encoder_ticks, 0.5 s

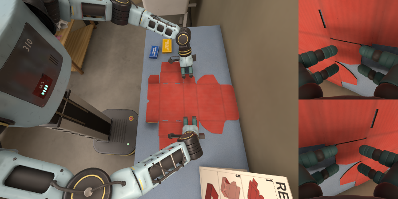R joints 72 19 -106 50 113 -41 -74, 608 -80 7, 18 42 -89, -9 91 41, 31, tips 19 -23 108, 19 24 109, -19 24 109, -19 -24 109. L joints 57 34 -72 52 94 -56 -86, 606 213 8, 19 -42 -89, 8 91 -41, 31, tips 19 24 109, 19 -24 109, -19 -24 109, -19 24 109. Torso joints 793. Base. Camera 495 -213 682, -13 38 -91, 99 6 -12
2870,2260,844,2611,3336,1576,1203,31,19,-23,108,19,24,109,-19,24,109,-19,-24,109,2697,2430,1227,2638,3113,1415,1070,31,19,24,109,19,-24,109,-19,-24,109,-19,24,109,793,0,0,2048

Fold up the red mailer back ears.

2902,2379,794,2773,3356,1555,1247,32,19,-25,110,19,24,109,-19,24,109,-19,-24,109,2689,2470,1179,2792,3090,1393,1226,32,19,24,110,19,-24,109,-19,-24,109,-19,25,110,792,0,0,2048
